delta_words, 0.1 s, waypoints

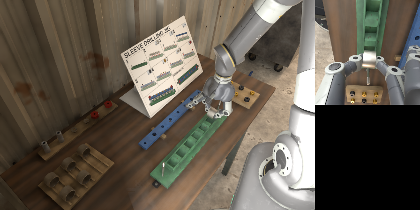R 237 737 674, 0 100 -1, -78 1 63, 0, tips 0 -13 175, 30 103 173, 0 4 177, -30 103 173. Base. Camera 816, 1 72 70, 100 -2 0

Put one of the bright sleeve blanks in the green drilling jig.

R left 2 up 2 ccw 1t500518491i500506496m500472482r500506496 B500500500
